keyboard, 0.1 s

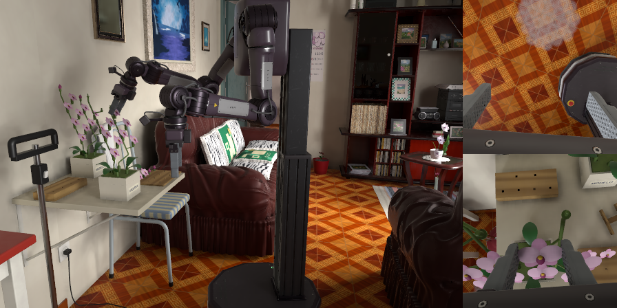R -487 179 1533, -49 87 11, 20 -1 98, 47. L -161 290 1045, 0 100 0, -6 0 100, 110. Base. Camera 542, 0 23 97, 100 0 0

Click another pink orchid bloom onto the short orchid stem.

R> d1 f1 w1 x6
